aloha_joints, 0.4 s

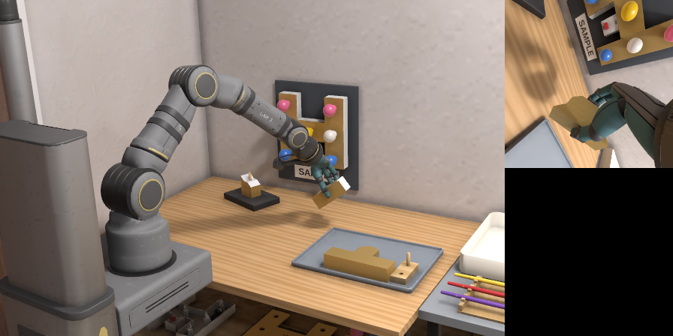R joints 4 40 -12 89 23 10 -50, 620 -144 116, 7 -39 -92, 98 19 0, 42, tips 13 9 104, 18 63 105, 4 64 105. Torso joints 536. Base. Camera -860 -980 759, 76 56 -32, 58 -81 -5
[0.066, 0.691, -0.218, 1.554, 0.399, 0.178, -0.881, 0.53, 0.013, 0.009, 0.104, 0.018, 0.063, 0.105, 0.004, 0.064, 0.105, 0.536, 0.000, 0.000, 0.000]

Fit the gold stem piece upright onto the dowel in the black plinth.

[-0.147, 0.651, -0.262, 1.656, 0.286, -0.002, -0.942, 0.35, 0.014, 0.023, 0.103, 0.018, 0.053, 0.103, 0.004, 0.059, 0.104, 0.536, 0.000, 0.000, 0.000]
